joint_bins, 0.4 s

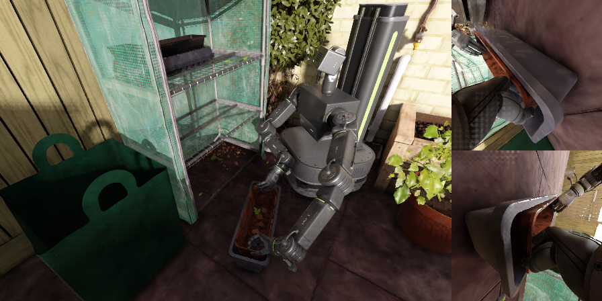R joints 50 -4 -95 92 -1 -77 13, 426 170 127, 67 -31 -68, 32 94 -12, 0, tips 13 35 104, 17 47 105, 4 44 105, -10 39 102, -23 43 92. L joints 71 57 -117 35 0 63 -11, 563 503 118, 80 -6 -60, 28 92 29, 4, tips 13 -33 103, 17 -51 105, 4 -49 106, -10 -43 102, -23 -46 92. Torso joints 24. Camera 714 973 962, -11 -81 -57, -99 16 -4

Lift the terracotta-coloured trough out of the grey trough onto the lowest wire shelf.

128 128 138 138 130 118 118 0 128 128 128 128 128 128 128 128 128 128 128 128 128 128 128 150 143 122 154 114 121 141 0 128 130 129 128 126 128 128 127 128 128 128 128 128 128 128 128
